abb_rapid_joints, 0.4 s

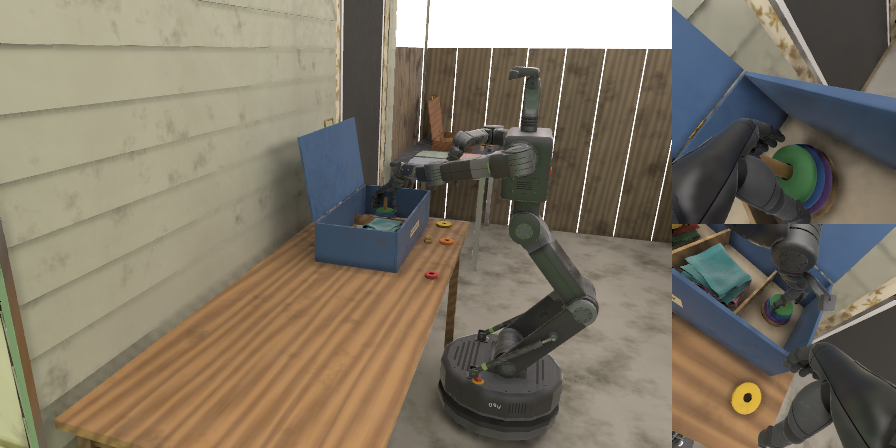R joints 84 67 -85 139 64 -84 73, 338 -220 977, -21 0 -98, 98 0 -21, 87, tips 15 -4 124, 21 98 125, 4 98 125, -12 98 122, -28 98 106. L joints 76 -14 -91 39 55 -49 40, 598 -163 862, 0 0 -100, -91 42 0, 92, tips 15 7 125, 21 -100 125, 4 -101 125, -12 -100 121, -27 -100 105. Torso joints 318. Base. Camera -21 2176 1572, 33 -89 -31, -94 -35 1
T_ROB_R: MoveAbsJ [84.5,66.5,-84.6,139.0,63.7,-84.1,72.9], vmax, fine, tool0;
T_ROB_R: g_MoveTo 86.9;
T_ROB_R: Set_thumb [15.0,-4.1,124.4];
T_ROB_R: Set_index [21.0,97.7,125.5];
T_ROB_R: Set_middle [4.1,97.9,125.2];
T_ROB_R: Set_ring [-12.1,98.5,121.6];
T_ROB_R: Set_little [-27.6,98.0,105.6];
T_ROB_L: MoveAbsJ [75.7,-14.2,-91.0,38.7,54.9,-48.9,39.6], vmax, fine, tool0;
T_ROB_L: g_MoveTo 92.2;
T_ROB_L: Set_thumb [14.8,6.7,124.6];
T_ROB_L: Set_index [21.4,-100.4,125.4];
T_ROB_L: Set_middle [3.8,-100.7,124.7];
T_ROB_L: Set_ring [-12.2,-100.5,121.4];
T_ROB_L: Set_little [-27.5,-100.1,104.6];
Set_torso [317.6];
Set_base [0.0,0.0,0.0];

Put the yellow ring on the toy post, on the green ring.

T_ROB_R: g_MoveTo 86.4;
T_ROB_R: Set_thumb [15.3,-3.8,124.1];
T_ROB_R: Set_index [21.1,97.7,125.5];
T_ROB_R: Set_ring [-12.2,99.0,121.7];
T_ROB_R: Set_little [-27.6,98.2,106.0];
T_ROB_L: MoveAbsJ [80.7,-11.0,-87.9,46.6,56.0,-55.7,41.0], vmax, fine, tool0;
T_ROB_L: g_MoveTo 92.5;
T_ROB_L: Set_thumb [14.9,6.1,124.7];
T_ROB_L: Set_index [21.3,-100.3,125.4];
T_ROB_L: Set_middle [3.9,-100.9,124.7];
T_ROB_L: Set_ring [-12.1,-101.0,121.3];
T_ROB_L: Set_little [-27.5,-100.7,104.5];
Set_base [0.1,0.0,0.0];
